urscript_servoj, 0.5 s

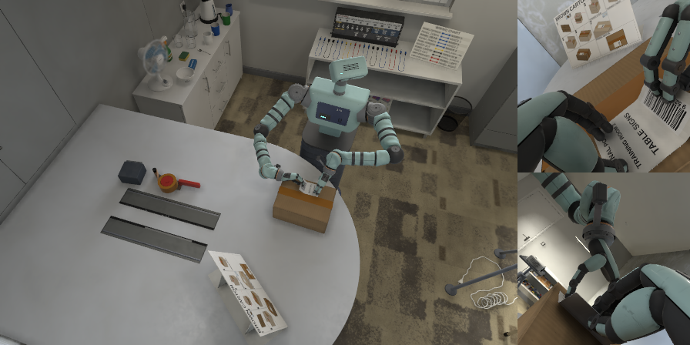R joints 55 36 -46 69 -55 69 77, 511 -24 1197, -3 74 -67, -3 67 74, 0, tips 13 34 104, 18 42 104, 3 44 105. L joints 85 50 -81 110 72 -78 119, 505 58 1189, 8 -22 -97, -100 -6 -7, 32, tips 12 -17 104, 18 -62 106, 4 -62 105. Torso joints 434. Base. Camera 1522 171 2758, -52 -23 -82, -38 92 -2
servoj([0.9615, 0.6333, -0.8001, 1.2031, -0.9528, 1.2085, 1.3417]) # right
rq_move(255) # right
set_thumb([0.013, 0.034, 0.104]) # right
set_index([0.018, 0.042, 0.104]) # right
set_middle([0.003, 0.044, 0.105]) # right
servoj([1.4902, 0.8655, -1.4132, 1.9154, 1.2610, -1.3627, 2.0734]) # left
rq_move(155) # left
set_thumb([0.012, -0.017, 0.104]) # left
set_index([0.018, -0.062, 0.106]) # left
set_middle([0.004, -0.062, 0.105]) # left
set_torso([0.434])
set_base([0.000, 0.000, 0.0000])

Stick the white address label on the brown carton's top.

servoj([0.9639, 0.6321, -0.8005, 1.1965, -0.9525, 1.2139, 1.3386]) # right
rq_move(248) # right
set_thumb([0.013, 0.031, 0.104]) # right
set_index([0.018, 0.046, 0.105]) # right
set_middle([0.003, 0.047, 0.105]) # right
servoj([1.4902, 0.8395, -1.4165, 1.8982, 1.2551, -1.3689, 2.0846]) # left
rq_move(149) # left
set_thumb([0.014, -0.016, 0.105]) # left
set_index([0.018, -0.061, 0.105]) # left
set_middle([0.003, -0.062, 0.105]) # left
